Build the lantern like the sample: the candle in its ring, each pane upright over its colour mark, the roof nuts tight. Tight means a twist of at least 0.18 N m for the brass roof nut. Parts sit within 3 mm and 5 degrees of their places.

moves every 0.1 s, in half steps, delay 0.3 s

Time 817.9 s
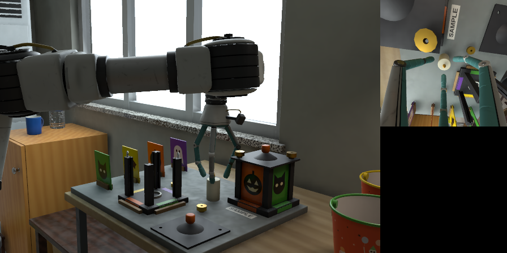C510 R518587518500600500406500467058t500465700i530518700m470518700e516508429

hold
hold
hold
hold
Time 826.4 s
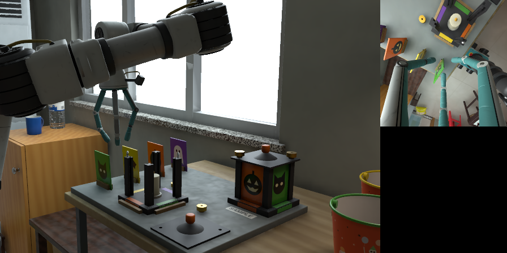C510 R446564532504600502425504433049t500469700i526515700m473515700e507489465

R480524511
R492518502
hold
hold
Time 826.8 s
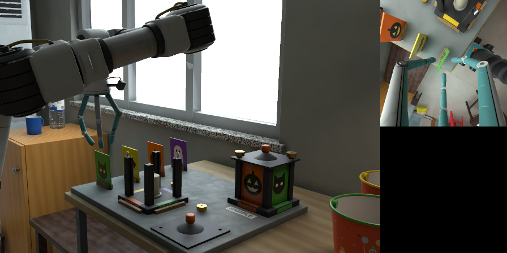C510 R434569540505600503425506434049t500469700i526515700m473515700e499488481

hold
hold
hold
hold
R496500501
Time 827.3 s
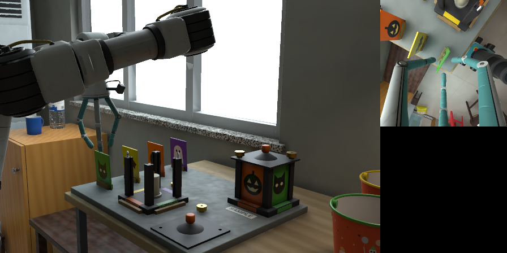C510 R434571540504600504425506434049t500469700i526515700m473515700e499490481

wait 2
R496514501t500507500i495497500m505497500
R497530503t500512500i490494500m510494500
R497544503t500504499i496497499m505497499
R497546503t500510497i487492496m513493496
R499532503t500503500i497498500m503499500
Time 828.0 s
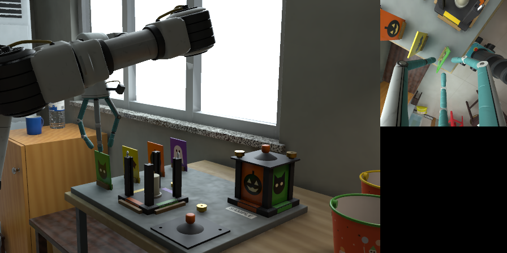C510 R434571540504600504425506434046t500471700i525515699m474515700e499490482

Rt500505499i495497499m505497499
R498506501t500511497i488493496m512493496
Rt500499501i502501501m498501501
hold
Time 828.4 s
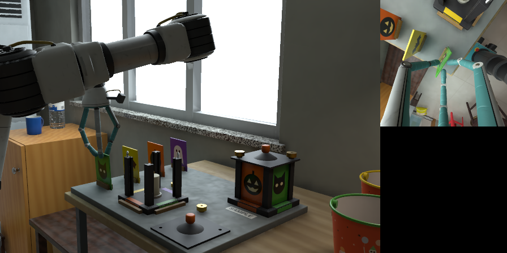C510 R434578541504600504425506434019t500483698i513507697m487508697e499494483

Ri509505504
Ri503502501
hold
Rt500503500i497499500m502499500
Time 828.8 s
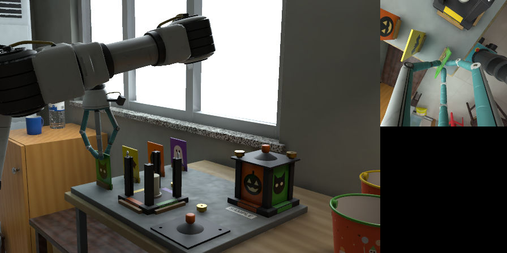C510 R434579541504600504425506434019t500483699i513507698m487508698e500494483

Rt500506500i496498500m504498500
hold
Rt500506500i496497500m504498500
Rt500506500i496497500m504498500
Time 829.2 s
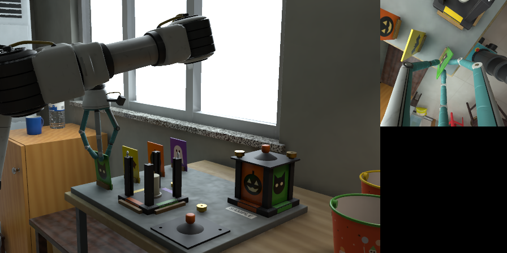C510 R434579541504600504425506434023t500482700i516509699m484509699e500494483

Rt500506500i496497500m504498500
Rt500502500i496497500m504497500
Rt500500499i500500499m504497500
Ri500500499m504497500
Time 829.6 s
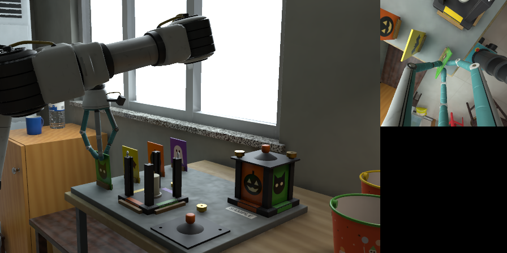C510 R434579541504600504426506434012t500489700i511506699m489507699e500494483

Rm505497500
Rt500503499i497498499m503498498
Rt500510497i490494497m509494496
Rt500515494i484490493m514490492
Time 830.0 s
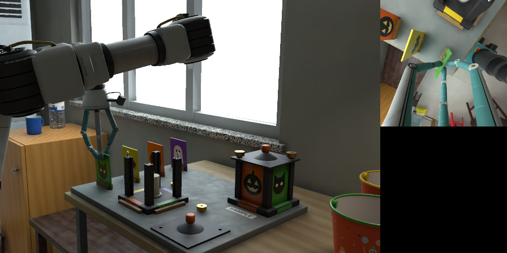C510 R434579541504600504425506434007t500490700i509506699m493505700e500494483

Rt500516494i484490493m516488492
R497496499t500516494i485489493m516487492
R496484499i486489493
R495466497t500515494
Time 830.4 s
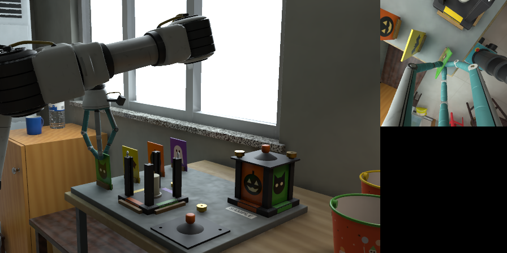C510 R434579541504600504425506434002t500492699i506505698m496504699e500494483

R496434495502498499500m515487492
R499402490500494500500
R514370479499480498500
R535354464497462499500e516442432
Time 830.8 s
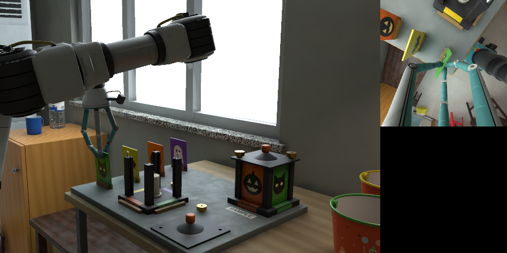C510 R434578541504600504426506434000t500493699i505504698m496504699e499493483

R568360443496434499500i487489493m514486492
R597380423493410498500
R621410407491390499500
R638432399491376499500
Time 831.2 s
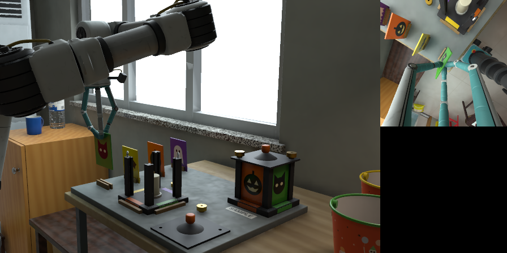C510 R436560538505600505432506427000t500492699i505504698m496504699e500485477

R643448397492370501500
R643458397492370501500i487488493m513485492e538548349
R631470403492380501500e520522353
R614484415494394500500e507506363
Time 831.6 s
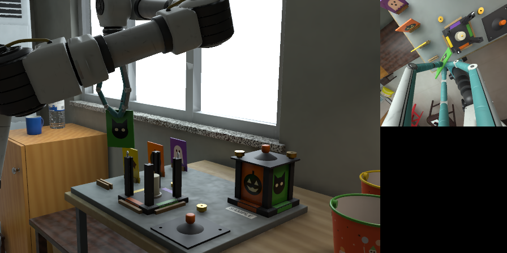C510 R453544525503600503478504402000t500492699i505504698m496504699e509486457

R586504435496416499500e501506391
R561522455497438499500e502518420
R536536474497462499500e502522449
R517538488
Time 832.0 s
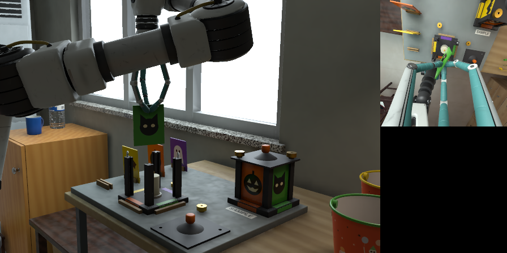C510 R475538509500600501543500410000t500492699i505503698m496503699e513491433

R503528497
Ri488488494m513485492
hold
R496500499
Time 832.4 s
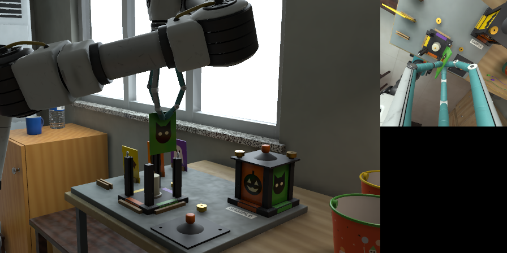C510 R483542503500600500565500424000t500492699i505503698m496503699e513493424

hold
hold
Ri489489494m512485493
hold
